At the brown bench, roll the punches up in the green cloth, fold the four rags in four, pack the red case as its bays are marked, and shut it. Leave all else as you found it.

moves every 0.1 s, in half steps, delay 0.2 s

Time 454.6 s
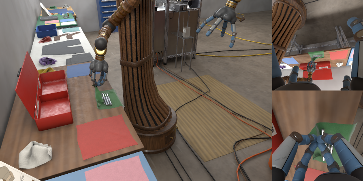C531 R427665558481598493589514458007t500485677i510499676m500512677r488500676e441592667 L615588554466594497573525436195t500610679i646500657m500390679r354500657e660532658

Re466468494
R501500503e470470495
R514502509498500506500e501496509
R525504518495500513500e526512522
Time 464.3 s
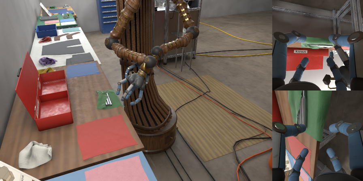C531 R476677529441575470579547461092t500444679i556500679m500556679r444500679e449614627 L486672574435562457576556466089t500554679i555500679m500446679r445500678e611611671

R497518501499500504500t500499500i501500500m500502500r499500500 L432534494495514502500t500493498i491500498m500509498r509498498
R502520501495502507500 L427532496495514502500t500498500i497500500m500502500r503495500
R500520500 L437530491496512500500t500495499i493500499m500507499r506497499
R499512502i501500500 L463520495496508499500t500502502i502500502m500497502r497499502
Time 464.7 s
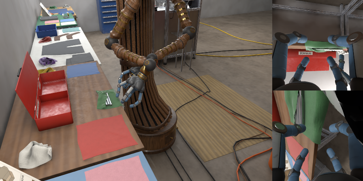C531 R475681528440574469579548462093t500443679i556500679m500556679r444500679e449614627 L474680573429559461570558460083t500552679i552500678m500449678r449504678e601608659

R499502504497502503500 Lt500502501m500497501
Lt500502501
L502496501500500500500i502500500
hold
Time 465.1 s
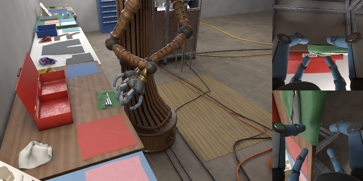C531 R475685528437571468577550460095t500443679i557500679m500557679r443500679e451615626 L463686572426557465567558453077t500549679i548500679m500452679r452500679e594604651

hold
hold
hold
L500498504
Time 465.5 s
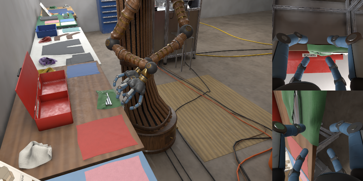C531 R475684528437570468577550460095t500443679i557500679m500557679r443500679e451615626 L463685572426557465567558453079t500549679i550500679m500450679r451500679e594604650

hold
L500498504
hold
hold
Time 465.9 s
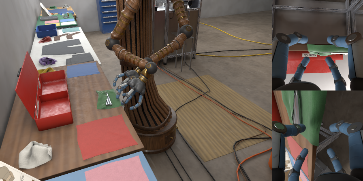C531 R475684528437570468577550460095t500443679i557500679m500557679r443500679e451615626 L463685572426557465567558453079t500549679i550500679m500450679r451500679e594604651

R489500500500506500500 L487502500500506500500
R480502501500514500500 L476506495500510500500
R477504500500516500500 L476506489500510500500e466442432
R479504499500514500500 L478504490500510500500e467466458
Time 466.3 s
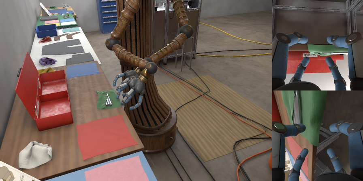C531 R474684528436570469576550458095t500443679i557500679m500557679r443500679e451615626 L462686572425557467566558452079t500549679i550500679m500450679r451500679e593602648

R479500499500510500500 L478500492e468490482
R477498498 L474498497e468502494
R475496497 L474498495e467502496
R476498495t500501500i499500500m500499500r501500500 L472498494
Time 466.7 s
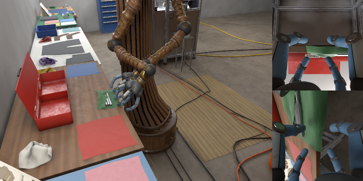C531 R469686527434571476571550451095t500443679i557500679m500557679r443500679e454617626 L457687569423557472562558448079t500549679i550500679m500450679r451500679e587594639

R482496496 L481496495
R494492498 L494490500
R502488501t500501500i499500500m500499500r501500500 L503486503
R504488501 L506486507t500499500i499500500m500501500r501500500
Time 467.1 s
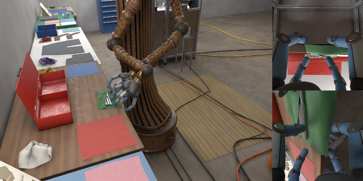C531 R464685526433571476571550451094t500443679i557500679m500557679r443500679e453616627 L451687568423557472562558448079t500549679i550500679m500450679r451500679e581595638

R503488503t500501499i498500499m500497499r502500499 L504486506500502500500t500498499i497500499m500503499r503500499
R504490501t500506499i491500498m500491498r509500498 L502488505t500494498i492500498m500508498r508500498
R504492501t500503500i497500500m500497500r503500500 L500490506t500499500i499500500m500501500r501500500
R504492500t500503501i497500501m500497501r504500501 L500490506t500494499i492500498m500508498r508500498
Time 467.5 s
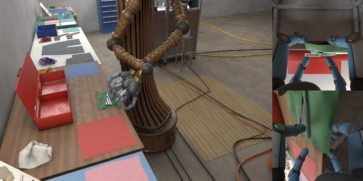C531 R465683526433571476571550451092t500444679i556500679m500556679r444500679e453616627 L452684568423557472562558448078t500549679i549500679m500451679r451500679e583592636

R503490499t500503501i497500501m500496501r503500501 L500488504t500500501i500500501m500500501r500500501e506500500
R504490501t500501500i499500500m500498500r501500500 L502488505t500498500i497500500m500503500r504500500e508508507
R504492501t500507498i490500497m500489497r510500497 L502490507t500491497i486500496m500514496r514500496e505508508
R504492501t500515495i479500493m500479493r520500493 L500490506t500482493i475500490m500525490r526500489e503502503
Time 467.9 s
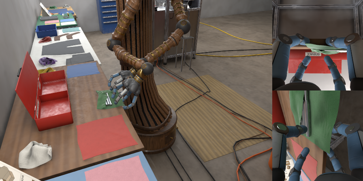C531 R466681525433571476571550451083t500449679i551500679m500551679r450500679e453617626 L452682568423557472562558447066t500543678i543500677m500457677r458500677e585591635

R503492499t500515495i478500493m500479492r521500493 L502490507t500481493i474500489m500526489r526500489
R503492499t500516495i478500492m499477491r522500492 L502490505t500487496i483500493m500517493
R500492500t500511497i486500495m499484494r514500495 L500492504t500494499i493500499m500507499r506500499
Rt500507499i493500499m500492499r508500499 L498496506t500501502i503500504m500497504r497500504
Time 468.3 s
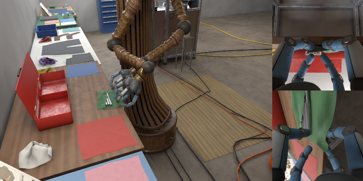C531 R467680525433571476571550451052t500463675i533500674m501534674r467500673e454617626 L453680569423557472562558447030t500528672i522500670m500478670r479500669e586592636

Rt500486506i521500509m500521509r479500509 Lt500504504i508500506m500492506r492500507
Rt500484507m500523510 Lt500505504i509500506m500491506r491500506
Lt500513506i518500508m500482508r481500508
Ri507500502r493500502 Lt500513504i517500506m500483506r482500506
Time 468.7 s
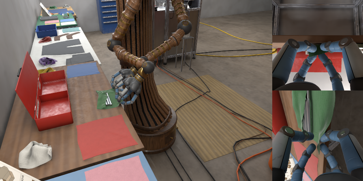C531 R467679525433571476571550451035t500470674i525500672m500524672r476500672e454617626 L453680569423557472562558447023t500524673i519500671m500481671r482500671e587592636

Ri503500501m500505502
Rm500505502
R499500502 Lr498500500
Rm500506502
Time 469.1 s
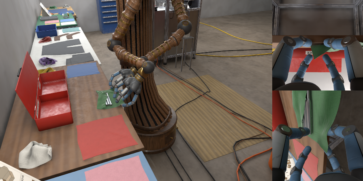C531 R467679525433571476571550451063t500457679i542500678m500540678r458500678e454617626 L453680569423557472562558447052t500537679i535500678m500465678r464500679e587592636

Rm500506502
Rm500507502
Rt500502500i499500500m500504502 Lt500499500i499500500m500502500r501500500
Rt500502499i498500499m500497499r502500499 Lt500497499i495500498m500505498r505500498
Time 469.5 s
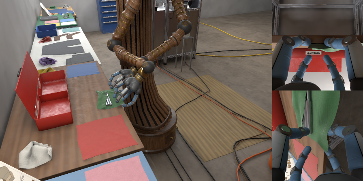C531 R467679525434571476571550451066t500457679i543500679m500543679r458500679e454617626 L453680569423557472562558447058t500539679i538500679m500461679r461500679e587592636

R502496501t500506498i492500498m500489497r508500498 L500496504t500492497i488500495m500512495r512500495
Rt500503500i497500500m500494499r502500500 L500494504t500486494i479500491m500520491r520500491
R502496501t500503501i497500501m500495500r502500501 Lt500482492i475500488m500525488r525500488
R502496501t500503501i498500501m500496500r502500501 L501496503i481500491
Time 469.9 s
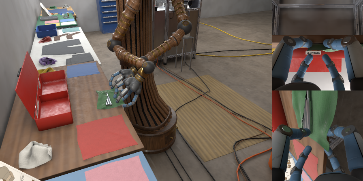C531 R467679525433571476571550451063t500460678i540500678m500542679r460500678e454617626 L453680569423557472562558447049t500535678i533500677m500467677r466500677e587592636

R503496499t500504500i496500501m500495500 L501496503t500492497i489500495m500511495r511500495
R503496499t500505500i495500500m500495500r504500500 L501494503t500496500i494500499m500506499r505500500
Rt500504500i495500500m500495500r504500500 Lt500497500r505500500
R502496501t500504500i495500500m500495500r504500500 Lt500496500i493499498m501507498r506499499
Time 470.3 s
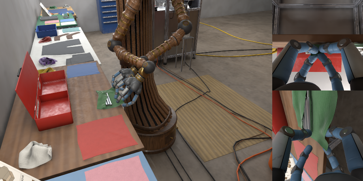C531 R468679524433571476571550451051t500465679i536500679m500536679r463500678e454617625 L453679569423557472562558447009t500517670i512501668m499488668r489501667e588592637

R502496501t500504500i495500500m500495500r504500500 L499496504t500495499i492498496m501508496r507499497
R502496501t500504500i495500500m500495500r504500500 Lt500494498i491498495m501509495r508499496
R500498500t500504500i496500500m500496500r504500500 L501498503499498497500i490498495m501510495r509499495
R500500500499498497500t500504500i496500500m500496500r504500500 Lt500494497r510500495
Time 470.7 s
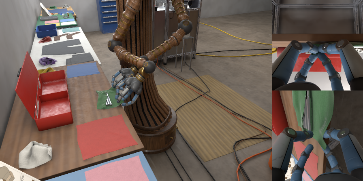C531 R469678524433571476571550451040t500470679i530500679m500530679r468500679e455618625 L453678569423557472562558447007t500516672i511502670m499489670r489501669e588592637

Rt500504500i496500500m500496500r504500500 L500498504501498498500t500493497i490498495m501511495
R501500503t500504500i495500500m500495500r504500500 Li489498494m501511494r510500495
Rt500504500i495500500m500495500r505500500e496498492 L499500504t500492496m501512493r511500494
R502500501501498498500t500504500i495500500m500495500r505500500 L499502502501498498500i488498493
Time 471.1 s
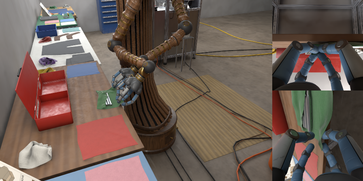C531 R469678523434571475572549451030t500475679i525500679m500525679r473500679e455618625 L454678569424559471564557448006t500515673i510502671m499490671r490500670e588593638

R500502500t500504500i496500500m500496500r505500500 Lt500491496m501513493r512500493
Rt500504500i496500500m500496500r505500500 L500500504
Rt500504500i496500500m500496500r505500500 L500500504501500498500t500491495i487498492m501514492r513500492
R501500503501498498500t500504500i495500500m500495500r505500500 Lt500490495r514500492
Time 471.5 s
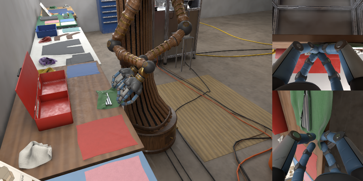C531 R469679523435572475573549452020t500480679i520500679m500520679r478500679e454617624 L454679569425559471565557449005t500515674i509502671m499489671r490500671e588594638

R502500501t500501499i497500498m500497498r502500499 L499500502499498497500t500490494m500515491
Rt500507496i489500494m500489494r510500495 Li486498491
R501500503t500503500i496500500m500496500r503500500 L500500504501498498500t500489494r515500491
R501500503501498498500r502500501 L501500503
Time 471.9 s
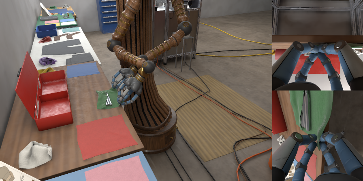C531 R469679523436572475573549453011t500484678i515500678m500515678r483500678e454617624 L454679569426560471566556450005t500514674i509503672m500489672r490500672e588594639

R500500500t500503501i503499501m499498502r502500502 L499500504501498498500m501516491
R500500500t500505500m500495500r505500500 L499500502t500489493i486497491
Rt500506499m500493499r506500499 Li485497491m500517490r516500490
Rt500507499m499491501r507501499
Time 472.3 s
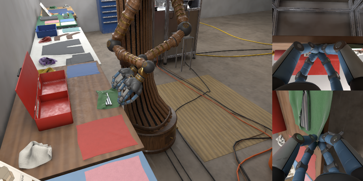C531 R470680523437573475574548454006t500487680i515501679m500512680r486500680e453617624 L454680569427562470567556451005t500514675i509503672m500489673r490500672e588596640

Rt500508499m499491500r508501499 Lt500488493
Rt500503498m498496496r510501500
Rr512501498
Rt500513493i488499494m498482491r516502490
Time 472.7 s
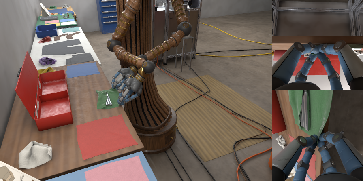C531 R470680523437573475574548454001t500489682i517501679m501510684r487499682e453617624 L454680569427562470567556451005t500514675i508502672m500489674r490500673e588596640

Rt500519490i480500489m498472487r525501482 Lm500518488
Rt500515493i485499492m497477491r519501486
hold
Rt500515492m497479489
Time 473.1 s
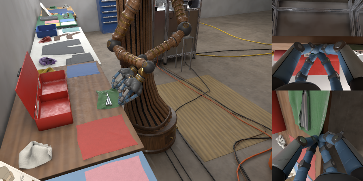C531 R470680523437573475574548454000t500490681i515502679m503509683r489500682e454617624 L454680569427562470567556451005t500514675i508502672m500489674r490499673e588596640

Rr519501488
R496494500501498496500t500514492i488499493m497480490r518501489 L497494503t500489493i487498492m500516490r514501491
R490480498505496487500t500514493i488499494m497481491r517501490 L492482505499500504500t500490494i489498493m500515491r513501492
R482468496508494479500i489499494m497482491 L487472506498500506500t500491495i490498494m500513492r512501493
R478466496511494476500t500513493r516501490 L485468507497500507500i491498494r511500493
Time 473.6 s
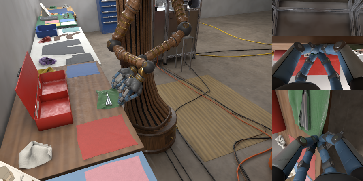C531 R470679522438574475575548454000t500490681i515501679m503508683r489499682e453617625 L454679569427562470567556451005t500514675i508502672m500489674r490499673e588596640

R479468494511494476500m497482491 L483470506t500491495i491498495m500512493r511500494
R478474492508496479500i490498495r516500491 L478474500
R476478491508500479500 L475478499497500501500r510501494
R476480491508500479500 L475480499
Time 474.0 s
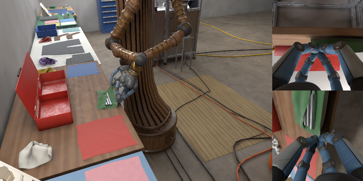C531 R466673521452585478584538461000t500490681i515502679m503509683r489500681e450614628 L451673570425558469565558450006t500515676i508502672m500489674r490499673e589597641

R476480491507500481500 L475480499t500491495
R476480491509500482500 L477480500
R478482490509500482500 L477480500m500512493
R480486490506500485500t500514493i488499494m497480490r517501490 L478484500
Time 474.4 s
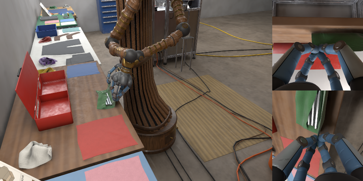C531 R461669519465592483589527463000t500490681i515501679m503509683r489500682e450614628 L446669569424557469565558450006t500515676i508502673m500489674r490500673e585597641

R479488492504500489500t500515491i486499492m497478488r520501488 L480488501r510500494
R479488492504500489500t500517491i484499491m497476487r522501487 L480488501
R481488493504500489500t500519489i482499489m497474485r524501485 L481488499
R481488493504500489500t500520488i480499488m497472484r526501483 L481490499
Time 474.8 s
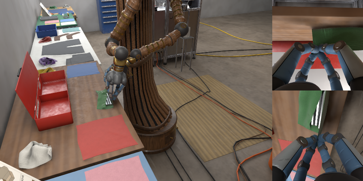C531 R457666517476596489592519465000t500490682i515501679m503508683r489499682e450614625 L441666568424557469565557450006t500515676i508503673m500489674r490500673e582596639

R485490494504500491500t500521487i480499487m497471483r527501482 L482492502
R493494497
hold
Ri480500488 L500498506
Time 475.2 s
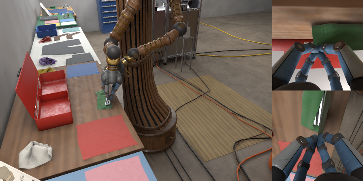C531 R453664516484598493593512465000t500489682i514500678m503507682r489498681e449614622 L437664567424557469565557450006t500515676i508503673m500489674r490500673e578595638

hold
hold
R497496497500500500500 L496496505
R491492495501500498500 L492494504
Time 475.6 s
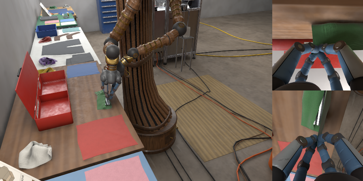C531 R453664515485599493593512465000t500489682i514500678m503507682r489498681e449614622 L437663566424557468565557450006t500515676i508503673m500489674r490500673e578595638

R489490496501500496500 L490492503
R489490496501500496500 L490492505
R491488496501500496500 L490490505
R491488496501500496500 L492490504
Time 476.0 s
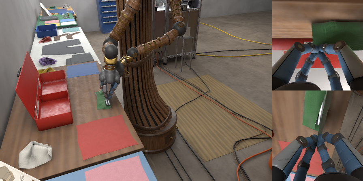C531 R451663515486599494593511465000t500489682i514500678m503507682r489498681e448614621 L436662566424557469565557450006t500515676i508503673m500489674r490500673e577595637

R491490496501500496500 L492492504
R489490496501500496500e476484489 L492492504
R489490496501500496500e468476488 L490490503
R489490496e472478489 L490492503
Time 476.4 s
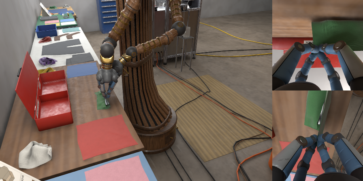C531 R449661514490599495594508466000t500489682i514500678m503507682r489498681e446613619 L434661566424557469565557450006t500515676i508503673m500489674r490500673e576594637

R494492498499500497500e484488492 L494494504
Re493496495
hold
hold
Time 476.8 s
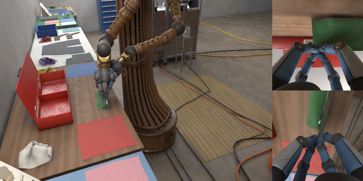C531 R447659513492600497594506466000t500489682i514500678m503507682r489498681e441609618 L432659565424557469565558450006t500515676i508503673m500489674r490500673e575593636

R489502494501500498500e478482490 L489502502501502498500
R476504491502500494500e459466483 L475504497503502497500
R468504488502500494500e466468483 L468504494503500497500
R468504488502500494500 L469504497501500496500
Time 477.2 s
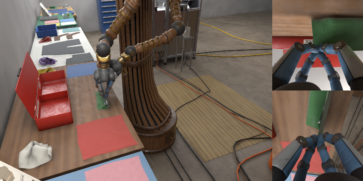C531 R446659513493600497594505466000t500489682i514500678m503507682r489498681e439607617 L432659565424558469565557450006t500515676i508503673m500489674r490500673e574592635

R472504489503500493500 L471502498500500496500
R472504489502500494500 L474502497502500494500
R476508491502502494500 L476506495502500494500
R479512492502502494500 L478508496502500494500
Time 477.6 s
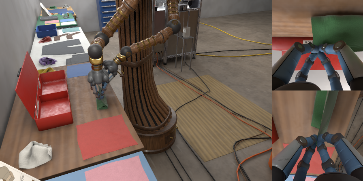C531 R439661510499600500594501466000t500489682i514500678m503507682r489498681e434602614 L425661562426560470566556450006t500515676i508503673m500489674r490500673e565589632

R479514492502502494500 L479512499503500493500
R481514493502502494500 L479512499503500493500
R481516493502502494500 L479510499503500493500
R481516493502502494500 L480510497503500493500
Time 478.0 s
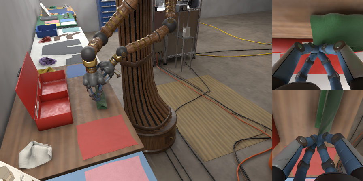C531 R434663509504600502594497465000t500489682i514500678m503507682r489498681e432601612 L420663561429564471569554451007t500515676i508503673m500489674r490500673e557585630

R483518494502502494500 L484512498503500493500
R485522494502502494500 L485514501502500494500
R487524495502502494500 L487514500502500494500
R487524495502502494500 L487516500502500494500
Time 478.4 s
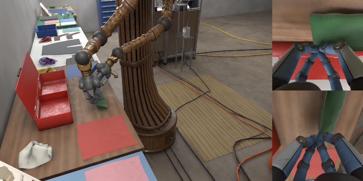C531 R430667507509599504593493464000t500489682i514500678m503506682r489498681e432600609 L416666559433569473571551452007t500515676i508503673m500489674r490500673e548582630

R488524493502502494500 L487514501502500494500
R489522494502500494500 L489514502502500494500
R493514497 L493508502
hold
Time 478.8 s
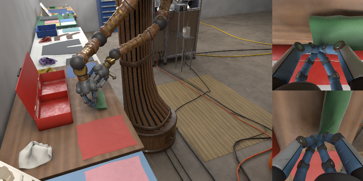C531 R427672506515599506592489462000t500488682i514499678m503506682r489498681e431599605 L413670558435572474573549453007t500515676i508503673m499489674r490500674e540581631

hold
hold
hold
hold
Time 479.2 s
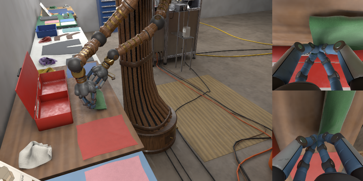C531 R426674506516598507592487462000t500488682i514499678m503506682r489498681e431599604 L412671558436573474574548454007t500515676i508503673m499489674r490500674e537580632

R501502498t500521488i481501489m497474485r525502484 L500498506
R499504497t500514492i486501494m497485492r516502490 L498496506
R496504499t500502496i496501499m497503499r502502496 L497496503
R497504497t500502497i495501501m497503497r501502498 L496498505
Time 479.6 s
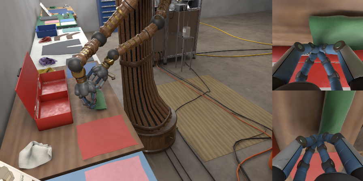C531 R426674506516598507592488462000t500488682i514499678m503506682r489498681e431599604 L412671558436573474574548454007t500515676i508503673m499489674r490500674e536580632

R497504497t500497497i500501500m497511498r496503498 L496496505
R496504499t500501498i496500499m497506495r499503499 L497496503t500492495i493497496m500510494r509500495
R496504499t500495497i502500497m497511494r494503498 L499496502t500494497i496497498m500508496r506500497
R496504500t500498498i501500498m499506497r496502499 L499494502t500495498i497497499m500506497r505500498
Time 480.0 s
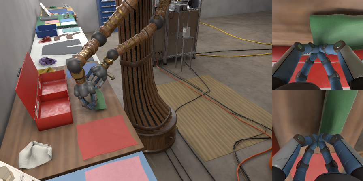C531 R425675505516598507592487462006t500486680i515500681m501512681r487498680e431599603 L411670557436573475574548454007t500515676i508503673m500489674r490500674e535580632

R496502500t500492498i507500498m500508500r491501499 L497494501t500498499i501497501m500503499r501501500
R496500499t500495501i507500500m501503503r494499501 L496494500t500503501i508498504m500496502r494501503
R496500499t500493502i509500501m501505503r493499501 L496494500t500509502i515498505m501488503r486501504
R494500500t500495502i507500501m501504502r494499501 L497492501t500506502i513498505m500491503r489500504
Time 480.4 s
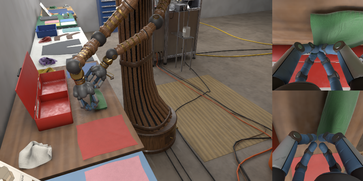C531 R424676504516598507592488462019t500482677i516500678m499520676r482501678e431598603 L410670557436573475574548454008t500515677i509502674m499488676r490499674e533579632

R494500500t500495501i506500501m500505501r494500501 L500494500t500509501i513499503m500488502r488500503
R496498499t500498500i503500500m500502500r497500500 L500492500t500503500i505499501m500496501r496500501
R498486499t500496500i505500500m500504500r496500500 L499482502499498502500t500506500i507500500m500493500r493500500
R497472501499500502500t500498500i502500500m500502500r498500500 L501470503498500506500t500502500i502500500m500498500r497500500
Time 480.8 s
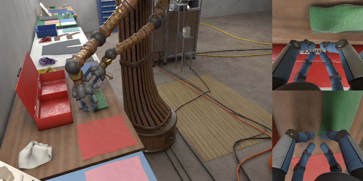C531 R422676504516598507592488462032t500474679i526500679m500526679r474500679e430598602 L408669556436573475574548454027t500524679i523500679m500477679r477500679e531579632

R497464501499500504500t500495500i505500500m500505500r495500500e496496499 L503466503495500507500t500506500i506500500m500494500r493500500e523494485
R499464502499500504500t500498500i502500500m500503500r497500500 L503466503497500507500t500502500i503500500m500497500r497500500
R499466502t500495500i505500500m500506500r494500500 L503464503497500507500t500506500i506500500m500494500r494500500
R499466504499500502500t500498500i503500500m500503500r498500500 L509466505497500507500t500502500i503500500m500497500r498500500
